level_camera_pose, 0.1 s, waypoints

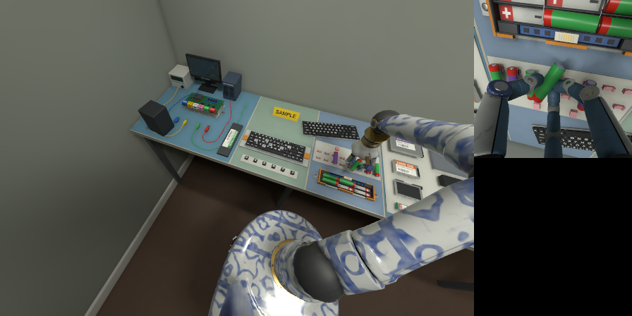R 509 635 368, 17 98 -2, -69 14 71, 11, tips 0 -23 147, 5 6 146, -8 6 144. Camera 691, 0 85 53, 100 0 0
R627659342517598498431514571011t500500500i500500500m500500500

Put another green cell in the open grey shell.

R624659334511599509462496592000t500510496i491491493m506495497
